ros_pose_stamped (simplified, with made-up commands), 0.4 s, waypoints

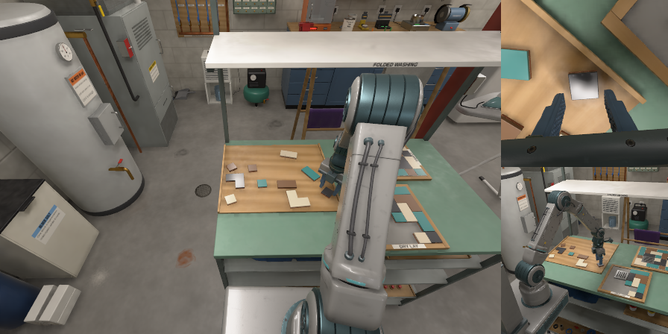R 533 -148 48, 0 0 -100, -68 -73 0, 48. Base. Camera 3 152 717, 69 1 -72, 2 -100 0
pose: {position: {x: 0.5325, y: -0.1475, z: 0.0479}, orientation: {x: -0.931, y: 0.365, z: -0.001, w: 0.002}}
gripper: {position: 0.0478}
base: {forward: 0.0000, left: 0.0000, turn_left: 0.000}

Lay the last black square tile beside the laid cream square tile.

pose: {position: {x: 0.5331, y: -0.1481, z: 0.0270}, orientation: {x: -0.931, y: 0.365, z: -0.001, w: 0.002}}
base: {forward: 0.0002, left: 0.0000, turn_left: 0.000}
